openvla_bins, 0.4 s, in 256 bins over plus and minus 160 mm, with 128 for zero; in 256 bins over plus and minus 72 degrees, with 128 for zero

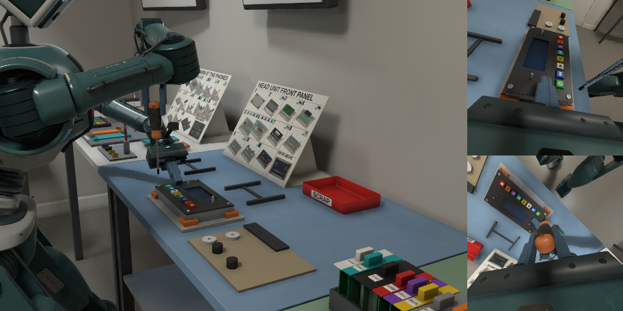R -209 -120 1342, 1 96 27, -99 -3 15, 32. L -157 69 1411, 39 71 -58, -89 13 -44, 0. Base. Camera 507, 0 -96 -27

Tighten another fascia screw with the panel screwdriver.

130 148 134 128 128 128 3 128 128 128 128 128 128 0 128 128 128
